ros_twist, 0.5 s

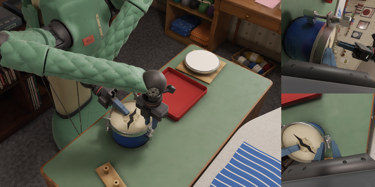R 754 -331 995, 0 0 -100, 100 -5 0, 22. L 627 -325 965, 95 -5 -32, 32 -1 95, 0. Base. Camera 1177 -961 1926, -42 56 -71, 79 61 1

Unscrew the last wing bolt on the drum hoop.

right_twist: {linear: {x: -0.001, y: -0.001, z: -0.010}, angular: {x: -0.01, y: 0.00, z: 0.00}}
right_gripper: {position: 0.019}
left_twist: {linear: {x: 0.000, y: 0.000, z: 0.000}, angular: {x: 0.00, y: 0.00, z: 0.00}}
left_gripper: {position: 0.000}
cmd_vel: {linear: {x: 0.000, y: 0.000}, angular: {z: 0.000}}
